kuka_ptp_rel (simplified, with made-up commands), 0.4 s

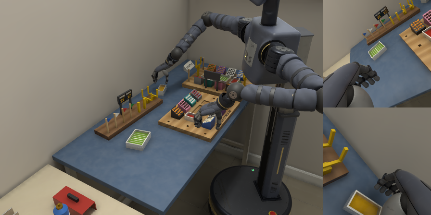R joints 88 63 -119 101 39 -47 85, 556 -372 83, 0 0 -100, 95 -30 0, 57, tips 15 11 124, 21 83 126, 4 83 126, -12 83 122, -28 86 109. L joints 97 100 -107 134 79 -47 6, 381 329 215, 0 0 -100, -87 50 0, 62, tips 15 -9 124, 21 -85 125, 5 -85 125, -12 -85 122, -28 -88 109. Torso joints 804. Base. Camera 622 1395 976, -3 -85 -53, -100 6 -3

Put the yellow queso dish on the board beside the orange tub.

R: PTP_REL {A1 -0.77, A2 -1.08, A3 -1.32, A4 -1.48, A5 -1.44, A6 1.49, A7 1.92}
R: GRIP(57.4)
L: PTP_REL {A1 0.14, A2 -0.08, A3 0.19, A4 0.04, A5 0.15, A6 -0.29, A7 0.11}
SET_torso({t1 -1.4})
